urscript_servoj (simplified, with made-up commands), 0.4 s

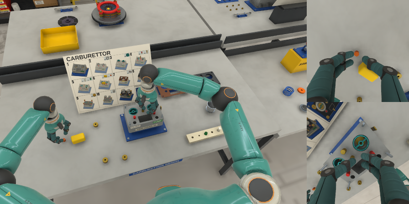R joints 113 39 -70 77 -86 95 14, 558 -37 131, 1 1 -100, -66 -75 -1, 11, tips 0 -13 144, 12 15 147, -12 15 146. L joints 93 74 -70 82 -87 86 -19, 565 361 46, -1 1 -100, 68 -73 -1, 19, tips 0 19 145, 12 -17 146, -12 -18 146. Torso joints 413. Base. Camera 24 136 932, 56 -22 -80, -29 -96 6
right: servoj([1.9724, 0.6862, -1.2290, 1.3388, -1.5002, 1.6589, 0.2396])
right: rq_move(232)
right: set_thumb([0.000, -0.013, 0.144])
right: set_index([0.012, 0.015, 0.147])
right: set_middle([-0.012, 0.015, 0.146])
left: servoj([1.6189, 1.2978, -1.2195, 1.4236, -1.5152, 1.4923, -0.3266])
left: rq_move(216)
left: set_thumb([0.000, 0.019, 0.145])
left: set_index([0.012, -0.017, 0.146])
left: set_middle([-0.012, -0.018, 0.146])
set_torso([0.413])
set_base([0.000, 0.000, 0.0000])

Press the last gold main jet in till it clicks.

right: servoj([1.9641, 0.6651, -1.2470, 1.3069, -1.4986, 1.6704, 0.2248])
right: rq_move(205)
right: set_thumb([0.000, -0.027, 0.149])
left: servoj([1.6236, 1.2946, -1.2186, 1.4153, -1.5149, 1.4962, -0.3305])
left: set_index([0.012, -0.018, 0.146])
set_torso([0.412])
set_base([0.000, 0.000, 0.0001])
